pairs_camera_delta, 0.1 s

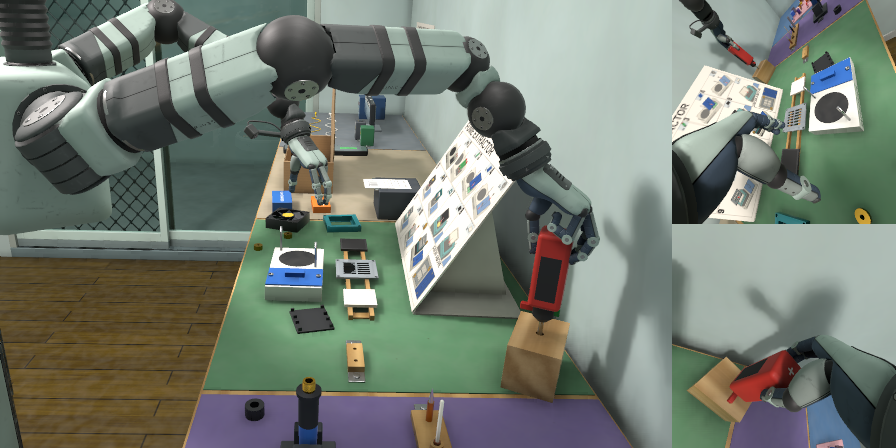R 290 34 747, -2 93 37, 89 19 -42, 35, tips 12 13 105, 19 61 105, 4 62 105, -8 36 46. L -60 -62 1171, -3 93 36, -68 -28 68, 81, tips 13 11 103, 20 -89 104, 5 -89 105, -9 -34 55. Base. Camera 495, 3 -93 -36

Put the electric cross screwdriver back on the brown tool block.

R: position x=+0 y=-1 z=+0 rotation rx=+0.0 ry=+0.0 rz=+0.1 grip=-15 thumb thumb_x=+3 thumb_y=+33 thumb_z=-12 index index_x=-1 index_y=-17 index_z=-5 middle middle_x=+0 middle_y=-15 middle_z=-6 ring ring_x=+0 ring_y=+0 ring_z=+0 | L: position x=-3 y=+0 z=+7 rotation rx=+0.1 ry=-1.4 rz=-0.5 index index_x=+0 index_y=+0 index_z=+0 middle middle_x=+0 middle_y=+0 middle_z=+0 ring ring_x=+0 ring_y=+0 ring_z=+0 | base forward=+0 left=+0 turn_left=+0.0
